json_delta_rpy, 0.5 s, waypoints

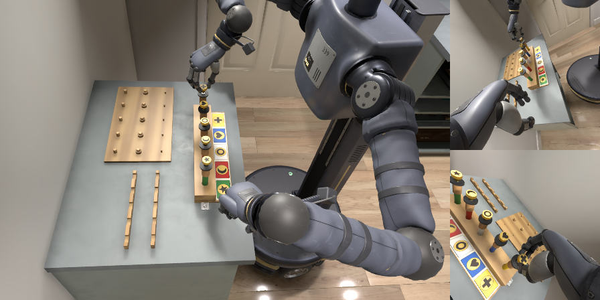R 414 -96 149, 1 1 -100, 97 23 1, 15, tips 16 33 123, 23 62 125, 6 62 125, -10 43 57, -22 41 51. L 414 390 204, 0 0 -100, -21 98 0, 31, tips 15 -24 124, 24 -70 125, 6 -70 125, -10 -40 66, -21 -39 60. Base. Camera 571 695 829, -19 -61 -77, -98 21 8

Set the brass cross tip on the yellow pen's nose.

{"right": {"position": {"x": -0.5, "y": -1.6, "z": -10.9}, "rotation": {"roll": -0.1, "pitch": 0.4, "yaw": -0.1}, "grip": 0.00, "thumb": {"thumb_x": 3.8, "thumb_y": 31.8, "thumb_z": -14.8}, "index": {"index_x": -2.8, "index_y": -18.4, "index_z": -7.0}, "middle": {"middle_x": -0.4, "middle_y": -15.4, "middle_z": -6.8}, "ring": {"ring_x": -0.4, "ring_y": -0.5, "ring_z": -0.8}, "little": {"little_x": 1.0, "little_y": -0.9, "little_z": -0.3}}, "left": {"position": {"x": 0.8, "y": -0.6, "z": -0.5}, "rotation": {"roll": -0.2, "pitch": 0.1, "yaw": -0.1}, "thumb": {"thumb_x": 0.7, "thumb_y": 0.1, "thumb_z": -0.4}, "index": {"index_x": 0.0, "index_y": 0.2, "index_z": 0.0}, "middle": {"middle_x": 0.9, "middle_y": 0.8, "middle_z": 0.1}, "ring": {"ring_x": -0.1, "ring_y": 0.3, "ring_z": -0.7}, "little": {"little_x": 0.7, "little_y": -0.8, "little_z": -0.9}}, "base": {"forward": -0.5, "left": 0.0, "turn_left": 0.0}}
